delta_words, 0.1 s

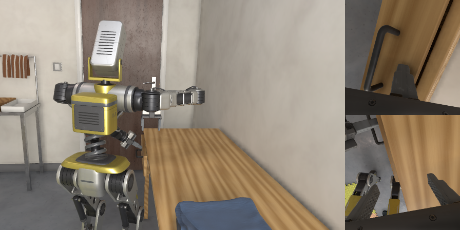R -108 469 1519, 0 100 0, 99 0 15, 90. L -187 642 1648, 77 58 26, 55 -82 19, 0. Base. Camera 1363, 1 24 97, 100 -5 0

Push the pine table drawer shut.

R right 1 tipaway 0 L right 12 up 1 away 1 tipaway 0 B500500500
